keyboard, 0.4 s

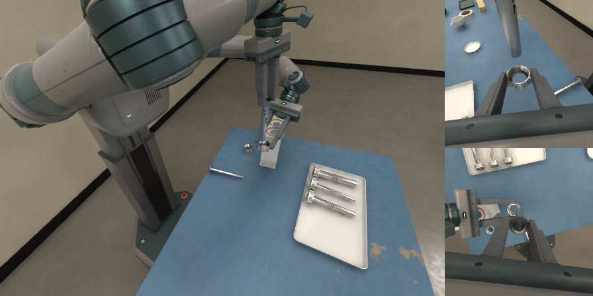R 116 289 520, 7 100 -7, -72 0 -69, 36. L 133 472 537, -51 54 -66, -79 0 61, 46. Base. Camera 690, -3 68 74, 100 4 0

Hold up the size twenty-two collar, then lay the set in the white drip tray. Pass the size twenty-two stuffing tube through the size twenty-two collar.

R> d1 f3 s2 k1 e1 x1 L> a3 r1 s6 e1 x10
